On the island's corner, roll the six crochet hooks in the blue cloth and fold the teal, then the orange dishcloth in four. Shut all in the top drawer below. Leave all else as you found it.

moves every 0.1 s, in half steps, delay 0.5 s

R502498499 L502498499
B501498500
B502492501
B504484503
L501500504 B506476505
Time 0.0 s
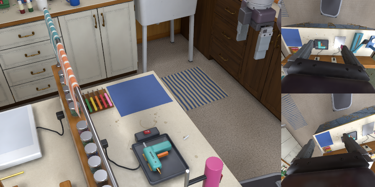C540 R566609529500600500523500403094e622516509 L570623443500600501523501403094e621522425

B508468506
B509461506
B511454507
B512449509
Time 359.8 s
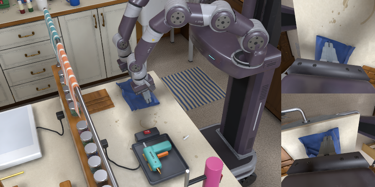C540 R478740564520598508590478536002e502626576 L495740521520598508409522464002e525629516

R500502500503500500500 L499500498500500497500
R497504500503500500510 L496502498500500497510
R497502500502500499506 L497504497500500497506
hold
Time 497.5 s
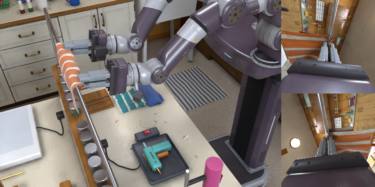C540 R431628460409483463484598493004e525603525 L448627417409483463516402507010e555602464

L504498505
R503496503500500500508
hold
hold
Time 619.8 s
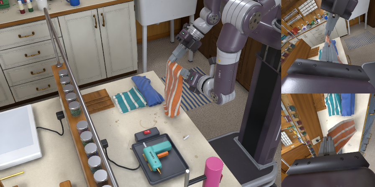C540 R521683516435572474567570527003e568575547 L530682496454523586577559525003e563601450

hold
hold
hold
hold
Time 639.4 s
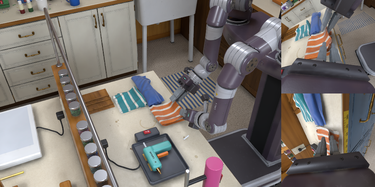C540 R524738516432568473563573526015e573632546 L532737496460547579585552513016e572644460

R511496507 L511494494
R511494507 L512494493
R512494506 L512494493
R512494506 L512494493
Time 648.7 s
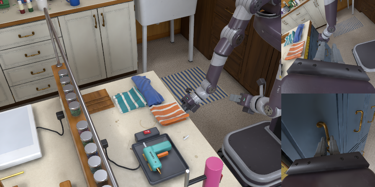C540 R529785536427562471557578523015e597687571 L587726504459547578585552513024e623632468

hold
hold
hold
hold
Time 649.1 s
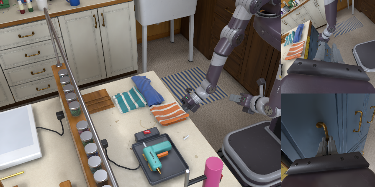C540 R529785536428562471558578524009e597687571 L587726504459547578585552513024e623632468

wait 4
R501494502
R504494502
R507494502
R511494504
R514494504500498503500
R518492506
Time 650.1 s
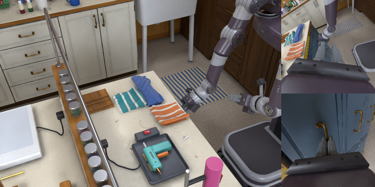C540 R529785536428562471558578523008e597687571 L587726504459547578585552513024e623632468

R522492508
R526492510
R532492511
R537494514
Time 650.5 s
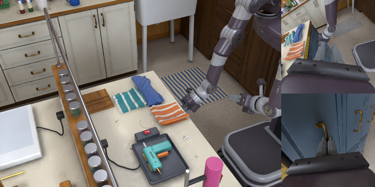C540 R530785536427562470557579523008e597687571 L587726504459547578585552513024e623632468

R537494514502500499500
R530494512503500497500
R525494508
R526494510
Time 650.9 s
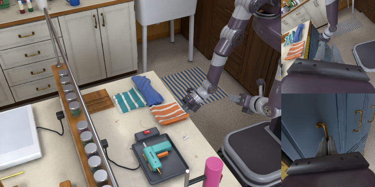C540 R532785537427561470557579523008e598686571 L587726504459547578585551513024e623632468

R533494512502498499500
R533494512
R533494512
R533494512502500499500
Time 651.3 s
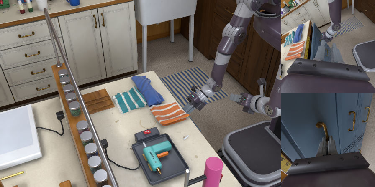C540 R538785539428563471558578523008e599684571 L587726504459547578585552513024e623632468

R533494512
R532494511
R532494511502498499500
R529494510
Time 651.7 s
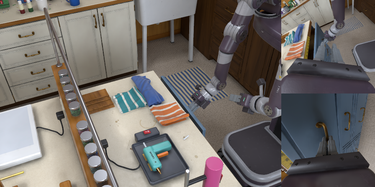C540 R545785542429564471559577524008e601682571 L587726504459547578585552513024e623632468

R529494510502498499500
R529494510
R529496510502498499500
R527496509
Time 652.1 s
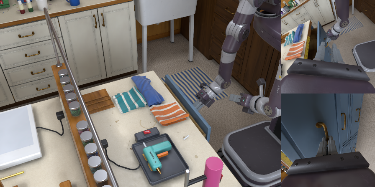C540 R550785544429565471560576524008e602680570 L587726504459547578585552513024e623632468

R529496510502498499500
R529496510503498497500
R529496510
R527496509502500499500
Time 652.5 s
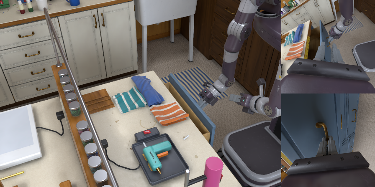C540 R556785547430566472561575524008e604678570 L587726504459547578585552513024e623632468

R527496509502500499500
R527496509503498497500
R529496510
R529496510502498499500
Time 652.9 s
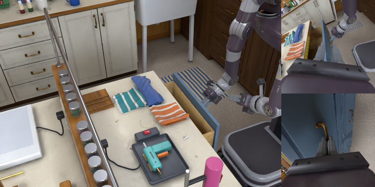C540 R562785549431567472562574525008e606677569 L587726504459547578585552513024e623632468

R529496510502498499500
R527496509502498499500
R527496509503498497500
R522496508
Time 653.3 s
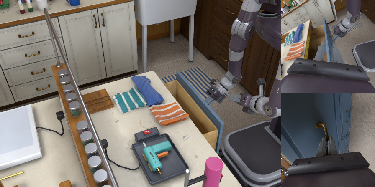C540 R567785551432568473564573525008e608677569 L587726504459547578585552513024e623632468

R512496503
hold
hold
R506496501
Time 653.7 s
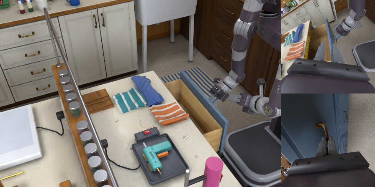C540 R572785553433570473565572526008e610676568 L587726504459547578585552513024e623632468

R514496504502498499500
R525496508
R529496510502498499500
R527496509502496499500
R525496508502496496500
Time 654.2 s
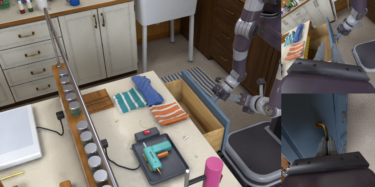C540 R573785554434570473565571526008e610676568 L587726504459547578585552513024e623632468

R527498509
R525498508
R523498507502498499500
R523498507
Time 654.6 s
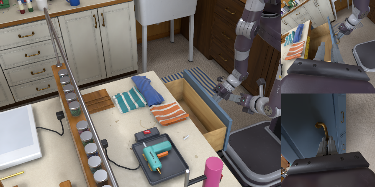C540 R576785555434571474566571526008e612675567 L587726504459547578585552513024e623632468

R522498508502498496500
R521498507
R519498508
R521498507502498499500
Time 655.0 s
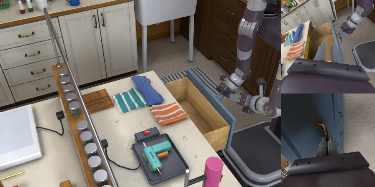C540 R581785557436572474567569527008e614675566 L587726504459547578585552513024e623632468

R519498508
R518498506e502500490 Le499500498
R519498508502496499500
R519498508e500502487 Le499502498
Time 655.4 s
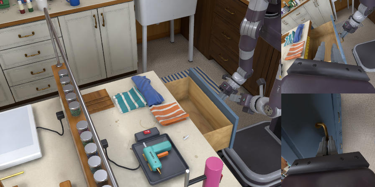C540 R585785558437573474568568527008e616675566 L587726504459547578585552513024e623632468

R518500506502498499500
R518500506502498499500
R518500506e503502488 Le499500498
R518500506502498496500
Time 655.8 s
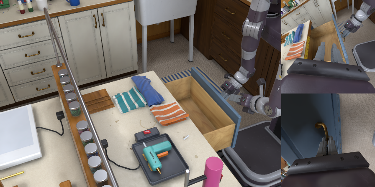C540 R588785560438574474569567527008e618675564 L587726504459547578585552513024e623632468

R501498502500500500500
hold
hold
hold
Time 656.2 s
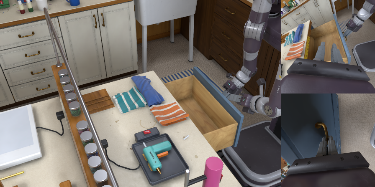C540 R591785561438574475569567528008e619676561 L587726504459547578585552513024e623632467

hold
R499498498500500500510
R499498498500500500504
hold
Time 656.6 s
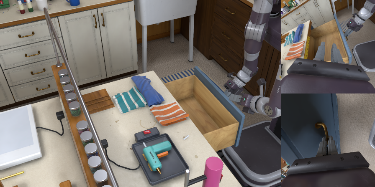C540 R592785561438575475569567528008e619676561 L587726504459547578585552513024e623632467

hold
R503500503498500501512
hold
hold
hold
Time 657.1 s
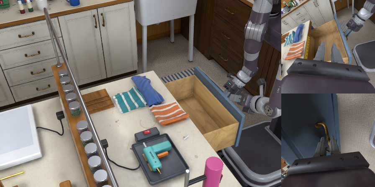C540 R592785561438575475569566528012e619675561 L587726504459547578585552513024e623632467

Re495500494
Re492502483
Re493502485 L498498501497500505500
R503496503 L494498502491502515500
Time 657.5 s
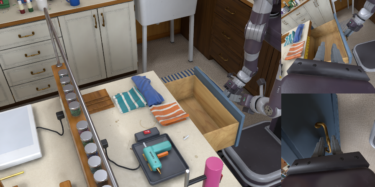C540 R592785561438574474569567527024e619676561 L587726504459547578585552513024e623632467

R508494507 L490498503488504520500
R511492507 L484498505486504521500
R512490506 L478498505486502521500
R514488504e509496482 L475498504486502521500e495500504
